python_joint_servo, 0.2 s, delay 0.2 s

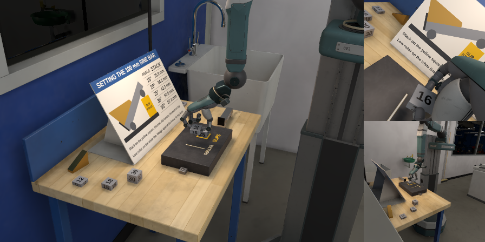R joints 72 72 110 -40 11, 232 -449 956, 12 1 -99, 16 -99 1, 19, tips 17 23 107, 17 70 108, 6 45 63. Torso joints 965. Base. Camera 1271 42 1596, -78 -41 -46, -47 88 2
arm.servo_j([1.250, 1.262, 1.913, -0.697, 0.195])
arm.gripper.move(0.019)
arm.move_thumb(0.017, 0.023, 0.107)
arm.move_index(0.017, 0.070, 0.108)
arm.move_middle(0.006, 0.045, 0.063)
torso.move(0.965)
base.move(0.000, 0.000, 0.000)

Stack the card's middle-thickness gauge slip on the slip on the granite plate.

arm.servo_j([1.383, 1.241, 1.970, -0.722, 0.109])
arm.gripper.move(0.004)
arm.move_thumb(0.017, 0.033, 0.104)
arm.move_index(0.018, 0.060, 0.105)
base.move(0.000, 0.000, 0.001)
